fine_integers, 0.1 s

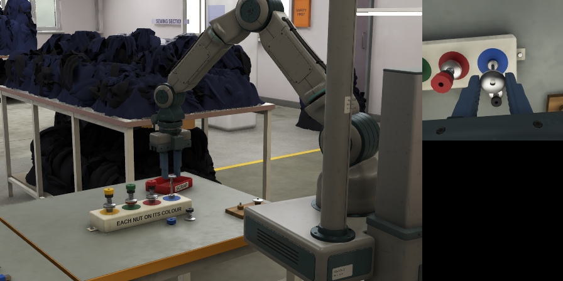R 521 250 934, 0 -1 -100, 18 -98 1, 30. Base. Camera -987 896 1373, 87 -45 -21, -46 -89 0
52077,24952,93421,31225,2907,-31,3044,0,0,0

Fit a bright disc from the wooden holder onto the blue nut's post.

52177,24912,93207,31229,2895,-40,37,0,0,2
